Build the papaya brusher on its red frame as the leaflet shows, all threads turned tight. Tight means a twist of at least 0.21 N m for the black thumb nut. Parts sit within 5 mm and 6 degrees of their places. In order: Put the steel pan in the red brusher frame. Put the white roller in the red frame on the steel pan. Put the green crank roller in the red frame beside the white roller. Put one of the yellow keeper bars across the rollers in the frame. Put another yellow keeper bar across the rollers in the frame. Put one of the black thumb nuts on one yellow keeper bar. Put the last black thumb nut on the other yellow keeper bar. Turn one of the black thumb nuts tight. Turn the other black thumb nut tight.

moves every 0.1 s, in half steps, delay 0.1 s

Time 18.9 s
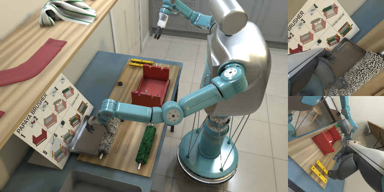C546 R524719597470595509473500404034t516524623i521571625m504575624e595714632 L442757435512599497596488474073t515497625i521410626m504410625e530713424

Rt501515497i500489498m500493499 Lt500504499i500496499m500497500
Rt500500501i500499500m500499500
Rt500495501i500504501
Ri500508501 B501501499
B505509491
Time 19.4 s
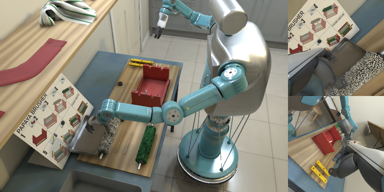C546 R524719597470595509473500404030t516525624i521569625m504571625e595714632 L442757435512599497596488474074t515498624i521409625m504408625e530713424

B512520480
B518528471
B519528471
B513519481
hold
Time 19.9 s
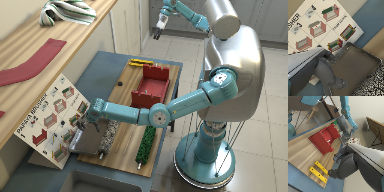C546 R522719594471595511465500406035t515522625i521572625m504572625e597714624 L428758439512599496593487466075t515498624i521409625m504408625e516713422

hold
hold
hold
hold
hold
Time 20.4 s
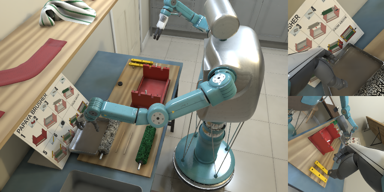C546 R523719594471595511464500407035t515522625i521572625m504572625e597714623 L427757440512599496593488465075t515498624i521409625m504408625e514713422

hold
L499510498500494500500
L499522498500488500500
L497534499500486500500
L497538499500486500500
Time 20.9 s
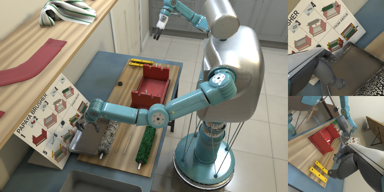C546 R523719594471595511464500407035t515522625i521572625m504572625e597714623 L427760440512599496595488471075t515498624i521409625m504408625e514714422

L499542498500490500500
L500540500
L500532500
L500522500
hold
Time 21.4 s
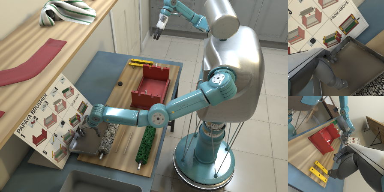C546 R523719594471595511464500407035t515522625i521572625m504572625e597714623 L427770439512599497596488476075t515498624i521409625m504408625e515716424

L500504500
hold
hold
Lm500499501
hold
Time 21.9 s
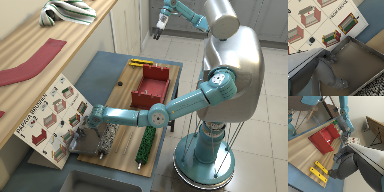C546 R523719594471595511464500407035t515522625i521572625m504572625e597714623 L427771439512599497596488476074t515498624i521409625m504409625e515716424

Lt500502500i500497500m500497500
Lt498507501m500485499
Lt497512499i501485497m500484499
L500502500t497515497i502485497m501484498
Lt498518494i502485496m501484497
Lt498515494i502485494m501485495
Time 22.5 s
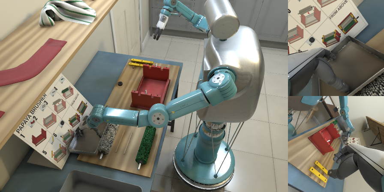C546 R523719594471595511464500407035t515522625i521572625m504572625e597714623 L427771439512599497596488476096t513509624i522396623m504394624e515716424

Lt499515493i502486493m501485495
Lt499516493i501486493m500485495
Lt500519491i501486492m499485495
Lt501522489i501487491m498485494
Lt502522490i502487491m498485494
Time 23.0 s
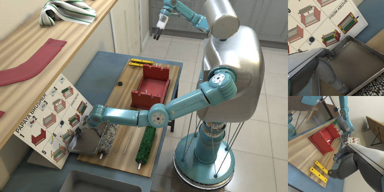C546 R523719594471595511464500407035t515522625i521572625m504572625e597714623 L427771439512599497596488476096t511510623i524381618m505387623e515716424

Lt503523489i502487491m497485494
hold
hold
hold
L499474503
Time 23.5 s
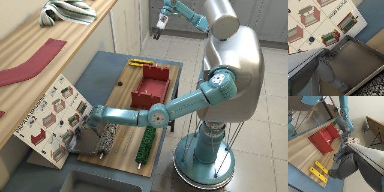C546 R523719594471595511464500407035t515522625i521572625m504572625e597714623 L427771439512599497596488476096t513508624i524379616m504384623e515716424

L502448506
L509422520
L519414543
L530430569
L539456590500502500500
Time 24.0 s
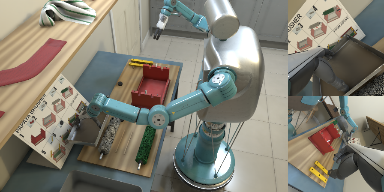C546 R523719594471595511464500407035t515522625i521572625m504572625e597714623 L430755446512599497596488476096t513508624i524379616m504383623e515716422

L543482599
L545494602
L546498604
L544498605
L543500604500502500500
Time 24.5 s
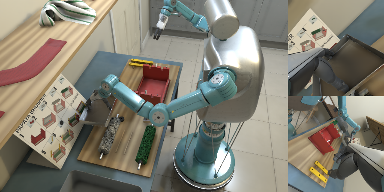C546 R523719594471595511464500407035t515522625i521572625m504572625e597714623 L441751473511599497596488475096t513508624i524379616m504383623e517722430

L545500602
L545498602502502499500
L544498605502502499500
L544498605e506494559
L546500604500502500500e505490557
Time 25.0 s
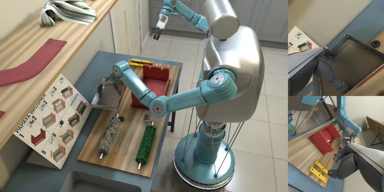C546 R523719594471595511464500407035t515522625i521572625m504572625e597714623 L453751501512599497596488474096t513508624i524379616m504383623e519724445

L545504602e501482552
L544512601e497472545
L539530590e497470538
L533546577502502499500e501476533
L523542552e501484523
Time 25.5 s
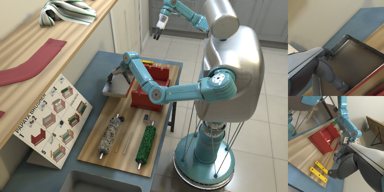C546 R523719594471595511464500407035t515522625i521572625m504572625e597714623 L465756527512599496596488473096t513508624i524379616m504383623e520719459

L513530530e500490514
L505516511501500502500e499496506
hold
hold
hold
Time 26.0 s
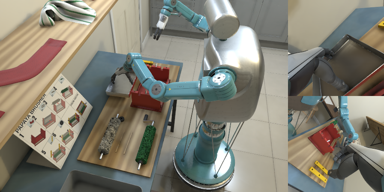C546 R523719594471595511464500407035t515522625i521572625m504572625e597714623 L467762532512599497595488473096t513508624i524379616m504383623e520716462

L511502495499500506500e494504484
L523504492498502511500e492506470
L533504488497502509500e489506466
L539502486498500504500e490502468
L548500485498500501500e493508468
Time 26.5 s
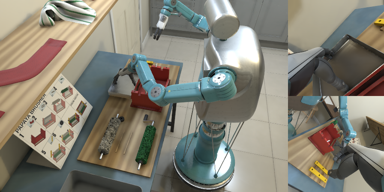C546 R523719594471595511464500407035t515522625i521572625m504572625e597714623 L473763530506600495596493472096t513508624i524379616m504383623e518718457

L559498484e500516468
L571500481e505524468
L579498478e508524468
L583498476e508524473
L583498476e512524478
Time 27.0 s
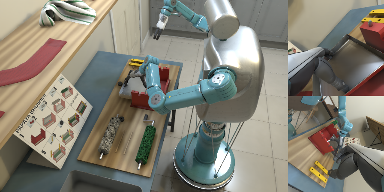C546 R523719594471595511464500407035t515522625i521572625m504572625e597714623 L490763525505600495596494472096t513508624i524379616m504383623e519722449

L578500479e510522483
L570498482
L557500484
L543502488
L529512493
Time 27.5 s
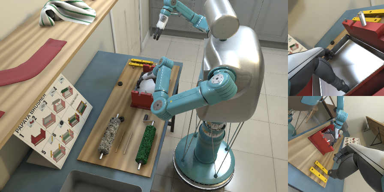C546 R523719594471595511464500407035t515522625i521572625m504572625e597714623 L509763520505600495596494472096t513508624i524379616m504383623e521728444

L515522497
L506526498
L502520499
L500510500
hold
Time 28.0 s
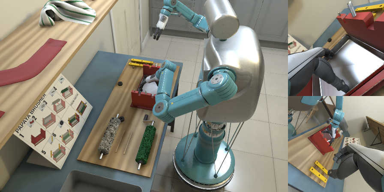C546 R523719594471595511464500407035t515522625i521572625m504572625e597714623 L512768519505600495596493472096t513508624i524379616m504383623e524731443

hold
Lt502498500i499505503m500510502
L500500500500498500500t502492501i497529510m500519503
Lt502488501i497528510m500521503
L500498500t501489500i498522506
L500482500t500498499i500510501m500513500
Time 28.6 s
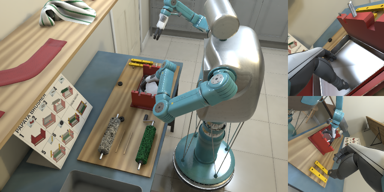C546 R523719594471595511464500407035t515522625i521572625m504572625e597714623 L512768519505600495596494473082t515499625i521404625m504400625e524731443

L500460500t500500499m500505500
L500432500500502500500t500499500i500503500m500505500e472458509
L500414500t500495501i500505501e455426511
L500404500t500483500i500512500m500507499e448404513
L500402500t500497500i500502500m500501500e453398512
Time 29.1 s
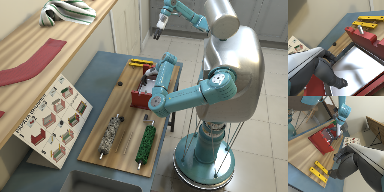C546 R523719594471595511464500407035t515522625i521572625m504572625e597714623 L511752519505600495596494472068t515494625i521413626m504410625e518723445

L500406500t500504499i500496499e463398513
L500416500e474408508
L500438500i500496500e484432506
L500462500t500502500e492458503
L500482500e497480502
